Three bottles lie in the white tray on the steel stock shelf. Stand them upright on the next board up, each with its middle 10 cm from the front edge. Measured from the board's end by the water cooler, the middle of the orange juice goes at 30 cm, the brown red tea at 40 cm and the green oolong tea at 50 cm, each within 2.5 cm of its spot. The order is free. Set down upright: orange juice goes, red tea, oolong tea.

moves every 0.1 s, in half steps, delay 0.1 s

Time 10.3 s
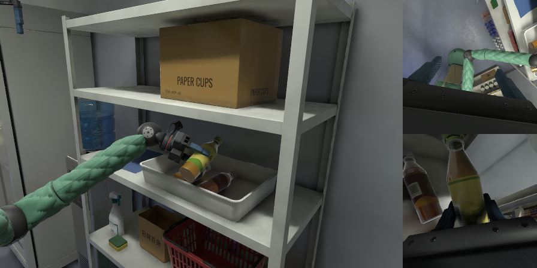C515 R507577459593536491526419447053e360615413 L346477461500600500599500511110e256443371

R403480443517500492500e499608419
R404480447521498493500e518612415
R402474451526496496500e531602419
R403470455528494498500e540588428
R402458463530494498500e554576440
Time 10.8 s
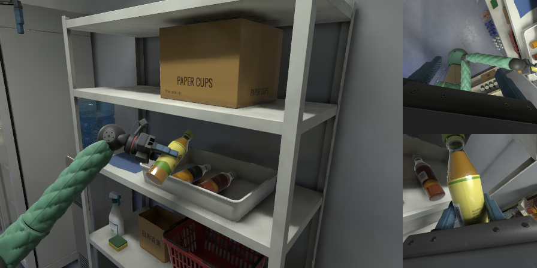C515 R481572447595531500523429433053e356639393 L346477461500600500599500511110e257443371

R405444473532492497500e547552461
R413430488534488499500e546528485
R424416505536486499500e526498512
R438406521534486499500e501472534
R450398533530484500500e487454550
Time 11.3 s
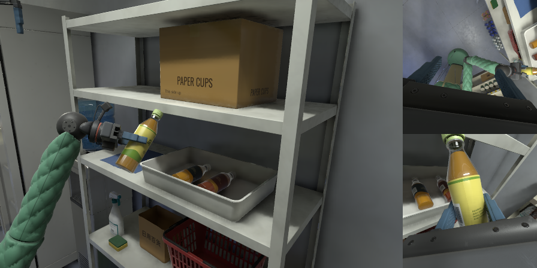C515 R459557444595526517529451418053e366650384 L346477461500600500599500511110e257443371

R462392544528484498500
R471390551528484498500
R477394554526484496500
R482396555524484497500
R484394561524482497500
